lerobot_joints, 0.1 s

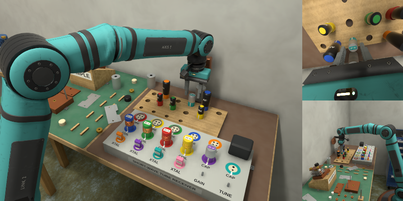R joints 5 18 85 0 76 -24, 836 -72 76, 0 0 -100, -33 94 0, 44. Camera 187 -498 598, 55 58 -59, 72 -69 -1
{"j1.pos": 5.3, "j2.pos": 18.4, "j3.pos": 85.3, "j4.pos": 0.0, "j5.pos": 75.8, "j6.pos": -24.5, "grip.pos": 40}

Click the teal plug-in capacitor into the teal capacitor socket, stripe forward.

{"j1.pos": 5.3, "j2.pos": 18.8, "j3.pos": 87.3, "j4.pos": 0.0, "j5.pos": 73.4, "j6.pos": -24.0, "grip.pos": 40}
